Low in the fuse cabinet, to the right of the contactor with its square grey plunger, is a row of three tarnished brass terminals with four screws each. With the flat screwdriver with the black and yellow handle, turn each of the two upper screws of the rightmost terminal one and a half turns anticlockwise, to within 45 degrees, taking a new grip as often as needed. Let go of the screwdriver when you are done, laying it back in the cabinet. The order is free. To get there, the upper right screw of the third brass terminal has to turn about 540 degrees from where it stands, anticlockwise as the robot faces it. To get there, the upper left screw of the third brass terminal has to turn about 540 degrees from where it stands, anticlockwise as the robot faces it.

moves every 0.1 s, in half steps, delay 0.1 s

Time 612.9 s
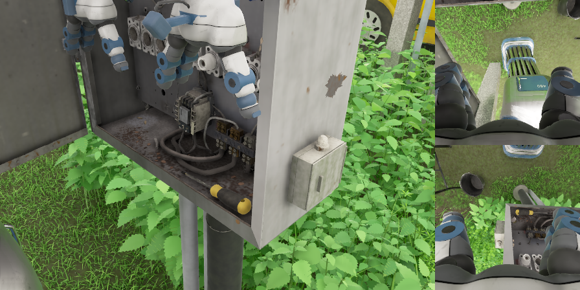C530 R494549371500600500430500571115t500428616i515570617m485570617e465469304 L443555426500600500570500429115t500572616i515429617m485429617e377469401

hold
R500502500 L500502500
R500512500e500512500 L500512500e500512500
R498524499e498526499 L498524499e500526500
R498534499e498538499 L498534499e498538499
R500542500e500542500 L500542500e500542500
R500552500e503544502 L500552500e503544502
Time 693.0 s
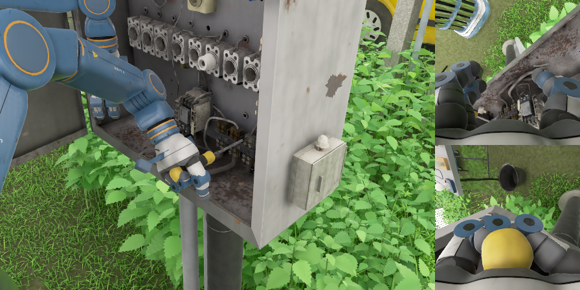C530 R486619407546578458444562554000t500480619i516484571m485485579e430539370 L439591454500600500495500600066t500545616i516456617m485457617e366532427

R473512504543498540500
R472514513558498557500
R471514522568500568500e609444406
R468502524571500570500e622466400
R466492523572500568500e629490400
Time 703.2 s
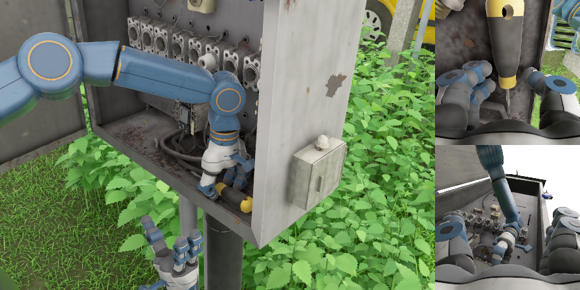C530 R474633393481405524565469430115t500428616i515570618m485571617e491637319 L501629428500600500427500431038t500531616i515470617m484471617e427557411

L484430487t500499500
L468424477
L450430467
L433442457
L425456454
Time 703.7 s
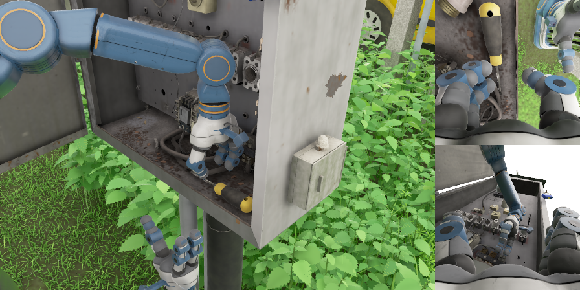C530 R474633393481405524565469430115t500428616i515570618m485571617e491637319 L494612423500600500427500431038t500531616i515470617m484471617e419543410

L429472459
L442484467e448460500
L459492476
L474498485
L488500492
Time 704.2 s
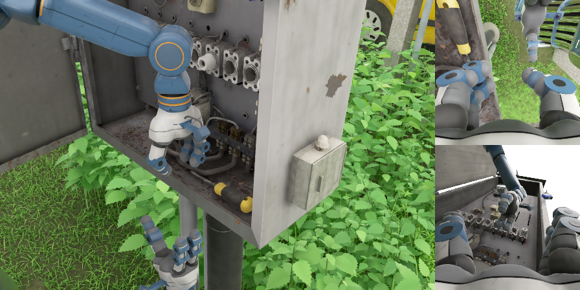C530 R473633393481405524565469430115t500428616i515570618m485571617e491637319 L478605414500600500427500431038t500531616i515470617m484471617e403528409

hold
hold
hold
L500498500
hold
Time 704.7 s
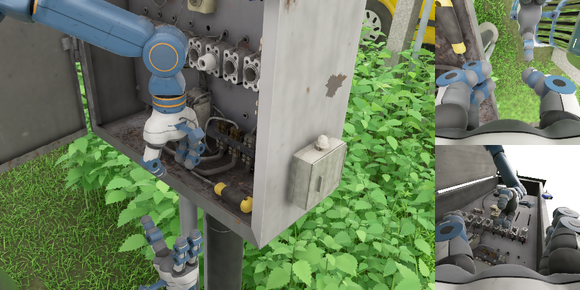C530 R474633393481405524565469430115t500428616i515570618m485571617e491637319 L476605412500600500427500431038t500531616i515470617m484471617e402527409

hold
hold
hold
hold
hold
